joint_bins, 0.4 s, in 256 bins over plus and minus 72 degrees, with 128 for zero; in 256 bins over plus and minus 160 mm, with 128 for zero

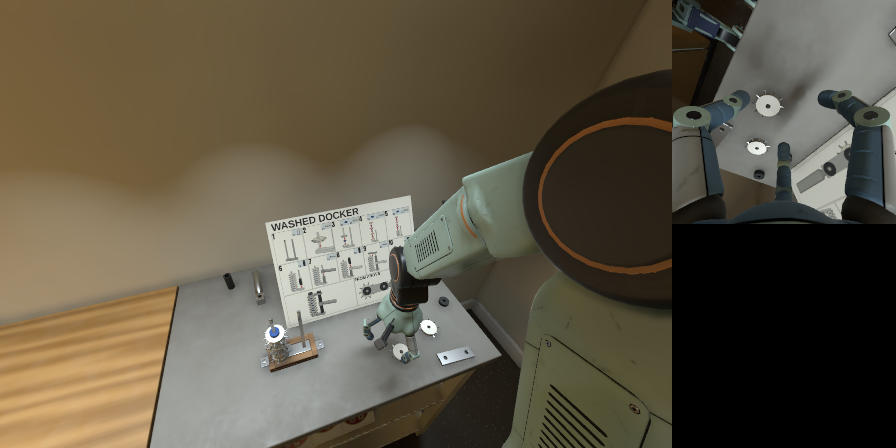R joints 8 7 136 4 30 -18, 303 -37 938, 0 2 -100, 99 11 0, 86, tips 0 -51 147, 44 25 147, -44 25 146. Torso joints 273. Base. Camera 54 184 1534, 74 -24 -63, -30 -95 0

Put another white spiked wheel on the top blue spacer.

136 137 132 131 115 115 154 128 128 128 128 128 128 128 128 128 128 128 128 128
